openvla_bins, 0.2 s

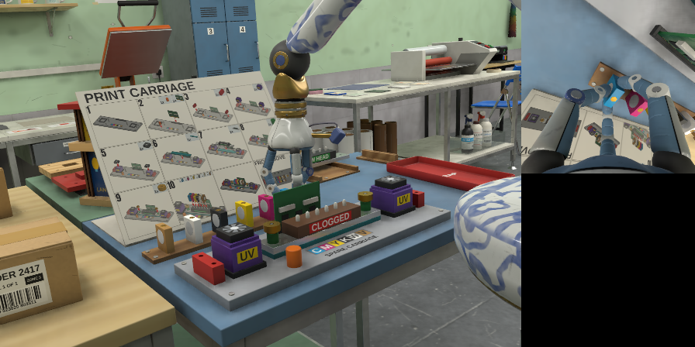R 61 39 972, 3 98 20, -81 14 -57, 20, tips 0 -3 145, 23 11 146, -23 12 146. Base. Camera 304, -8 -97 -24

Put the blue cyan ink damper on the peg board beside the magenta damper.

128 127 128 128 128 128 8 128 117 135 147 138 141 109 137 141 128 128 128
